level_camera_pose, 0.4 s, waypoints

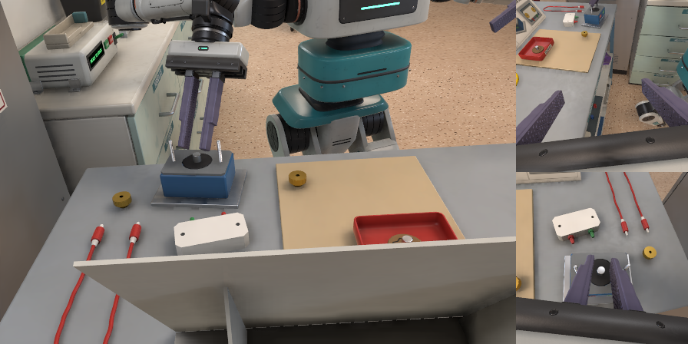R -125 354 642, -18 77 -61, -96 0 29, 26. L 466 261 806, -81 56 -18, -28 -9 96, 128. Camera 449, -3 55 84, 100 6 0
R469589411482577439404500529026 L617565451419556482472491596128

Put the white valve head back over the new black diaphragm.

R470580404488577438402502520066
